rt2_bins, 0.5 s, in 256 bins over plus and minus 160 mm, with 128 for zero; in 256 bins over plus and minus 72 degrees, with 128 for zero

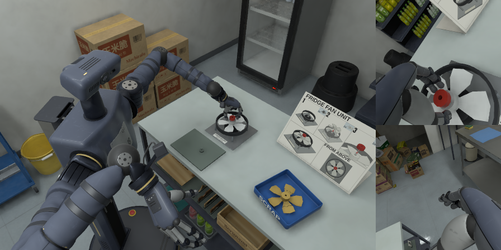R 469 -303 1320, 67 35 -66, 33 -93 -16, 96, tips 15 -12 123, 21 106 124, 4 106 125, -13 107 122, -28 104 102. L 478 521 906, 0 -1 -100, -91 -42 1, 40, tips 15 -19 125, 24 -74 125, 6 -74 125, -10 -40 66, -22 -40 59. Base. Camera 551 -647 1961, -19 70 -69, 97 23 -4

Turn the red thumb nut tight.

0 128 128 128 128 128 128 0 128 128 128 128 128 128 128 128 128 128 128 128 128 128 128 128 128 128 128 128 226 148 128 128 128 128 128 128 128 128 128 128 128 128 128 128 128 128 128 128
